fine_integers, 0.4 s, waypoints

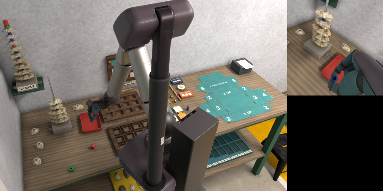R 496 84 168, 3 30 -95, 99 -11 0, 2, tips 15 35 124, 16 59 125, 7 45 62, -10 42 56, -22 42 51. Base. Camera -425 540 1152, 57 -52 -64, -67 -74 1
49554,8356,16761,-21692,-19474,-3402,244,1498,3482,12426,1566,5927,12517,672,4525,6232,-997,4242,5588,-2183,4187,5071,0,0,0

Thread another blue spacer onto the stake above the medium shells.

56486,10201,26795,-22514,-18549,-3609,48,1637,4856,11923,1771,4609,12033,669,4525,6220,-1010,4269,5583,-2106,4108,5111,-1,0,0
